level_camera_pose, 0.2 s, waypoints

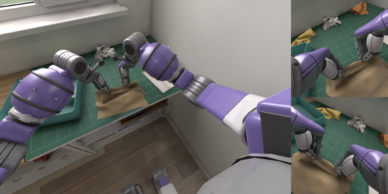R -108 444 383, -2 91 -41, -51 34 79, 0, tips 16 39 123, 22 48 125, 3 44 124, -13 55 120. L -193 444 336, 35 91 -21, 38 -35 -86, 0, tips 17 -38 124, 23 -51 126, 6 -47 125, -13 -47 122. Base. Head -23 56. Camera 499, 0 83 55, 100 0 0
R473611346498591459449534579000t500500500i500500500m500500500r500500500 L452611334535591479538465414000t500500500i500500500m500500500r500500500 B500500500 E500500

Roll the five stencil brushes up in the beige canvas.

R473609346498592461449533580000t500497498i499511500m500519502r500516502 L452609334534592480538467414000t499499497i498493500m498487499r499483501
